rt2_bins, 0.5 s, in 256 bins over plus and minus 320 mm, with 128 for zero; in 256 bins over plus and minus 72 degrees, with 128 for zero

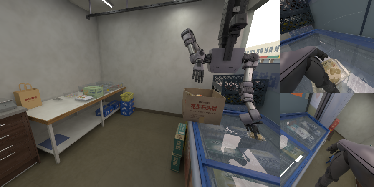R 516 -282 505, 0 0 -100, 100 0 0, 96, tips 15 -12 123, 26 105 124, 5 106 125, -16 106 122, -40 102 103. L 388 258 25, 19 40 -90, 90 -44 0, 96, tips 15 12 123, 26 -105 124, 5 -106 125, -16 -106 122, -40 -102 103. Base. Camera 1562 -425 651, -91 -33 -27, -34 94 1

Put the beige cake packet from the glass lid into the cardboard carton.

0 128 128 128 128 128 128 0 128 128 128 128 128 128 128 128 128 128 128 128 128 128 128 128 128 127 128 128 128 0 128 128 128 128 128 128 128 128 128 128 129 128 128 128 128 128 128 128
